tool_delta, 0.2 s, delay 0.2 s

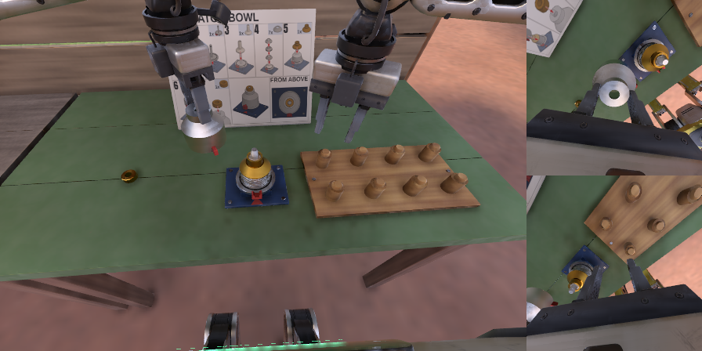R 131 247 302, 0 100 1, 89 0 -46, 45. L -124 230 344, 0 100 0, 57 0 -82, 48. Base. Head -3 52. Camera 424, 0 78 62, 100 0 0

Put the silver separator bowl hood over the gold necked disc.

R538577499500500500500 L540561472500500533490 B500500500 E500500
